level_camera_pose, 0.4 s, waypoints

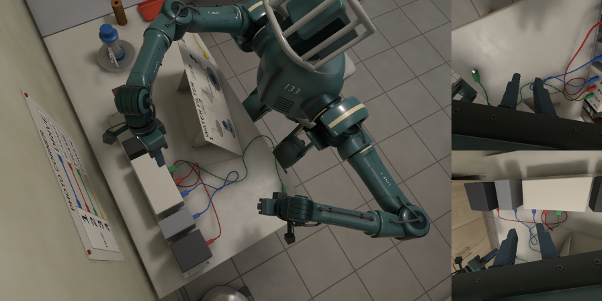R -130 825 275, 15 93 -32, -61 35 71, 32. L 199 1001 175, -25 95 19, -97 -26 2, 23. Base. Camera 1134, 7 94 34, 100 -7 0
R468706319515593468439535571032 L550750294475595519403474502023 B500500500

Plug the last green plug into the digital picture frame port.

R467701315519590460437542565032 L557756292487598512401488497023
